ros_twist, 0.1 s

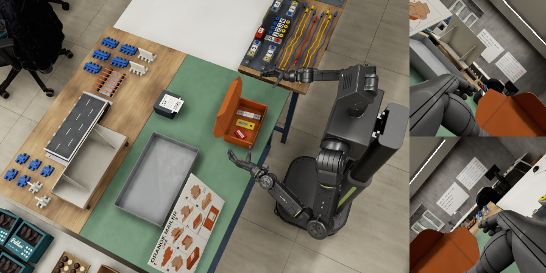R 465 -206 180, 52 85 0, 85 -52 0, 81, tips 12 -11 103, 18 89 104, 3 90 105, -11 90 102, -23 88 85. L 460 204 180, 54 -84 0, -84 -54 0, 81, tips 13 10 103, 18 -88 105, 3 -90 106, -11 -90 102, -23 -88 86. Base. Camera 213 857 1853, 23 -35 -91, -92 -39 -8

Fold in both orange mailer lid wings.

right_twist: {linear: {x: 0.000, y: 0.000, z: 0.000}, angular: {x: 0.00, y: 0.00, z: 0.00}}
right_gripper: {position: 0.081}
right_thumb: {thumb_x: 0.000, thumb_y: 0.000, thumb_z: 0.000}
right_index: {index_x: 0.000, index_y: 0.000, index_z: 0.000}
right_middle: {middle_x: 0.000, middle_y: 0.000, middle_z: 0.000}
right_ring: {ring_x: 0.000, ring_y: 0.000, ring_z: 0.000}
right_little: {little_x: 0.000, little_y: 0.000, little_z: 0.000}
left_twist: {linear: {x: 0.000, y: 0.000, z: 0.000}, angular: {x: 0.00, y: 0.00, z: 0.00}}
left_gripper: {position: 0.081}
left_thumb: {thumb_x: 0.000, thumb_y: 0.000, thumb_z: 0.000}
left_index: {index_x: 0.000, index_y: 0.000, index_z: 0.000}
left_middle: {middle_x: 0.000, middle_y: 0.000, middle_z: 0.000}
left_ring: {ring_x: 0.000, ring_y: 0.000, ring_z: 0.000}
left_little: {little_x: 0.000, little_y: 0.000, little_z: 0.000}
cmd_vel: {linear: {x: 0.000, y: 0.000}, angular: {z: 0.00}}
